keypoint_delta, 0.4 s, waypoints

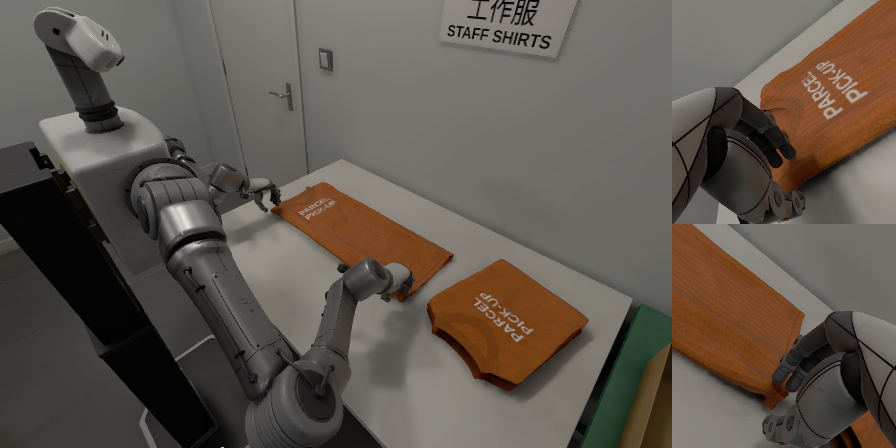R 147 733 598, 12 99 12, 70 -17 69, 32, tips 15 26 134, 25 75 135, 6 75 135, -11 75 132. L -265 733 1026, 12 99 12, -70 17 -69, 32, tips 15 -27 134, 25 -75 135, 7 -75 135, -11 -75 132. Base. Camera 792, -1 63 78, 100 2 0

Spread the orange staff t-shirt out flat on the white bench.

R512441512471496473472513473t500500500i500500500r500499500 L513442512467495467474514474t500500500i500499500m500499500r500500500
